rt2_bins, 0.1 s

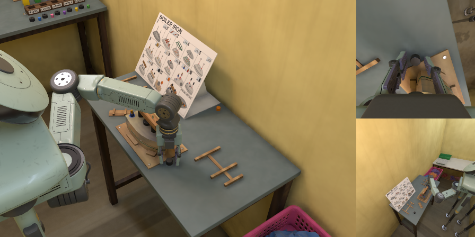R 596 39 25, 0 1 -100, -87 49 0, 42. Base. Camera 122 -726 1023, 41 62 -67, 83 -55 0

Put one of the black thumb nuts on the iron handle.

0 128 128 128 128 128 128 208 128 128 128
